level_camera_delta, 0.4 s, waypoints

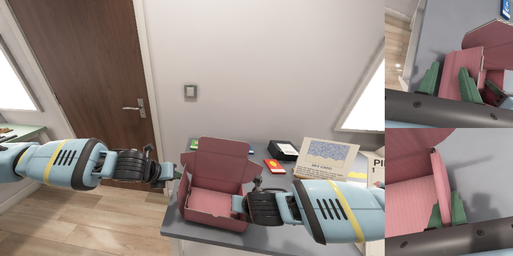R 192 505 300, 6 85 53, 98 4 -18, 9. L -67 400 347, 45 75 49, 89 -42 -18, 34. Base. Camera 529, 0 47 88, 100 0 0

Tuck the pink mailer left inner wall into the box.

R499501500498500491491 L550520490500499500526 B500500500
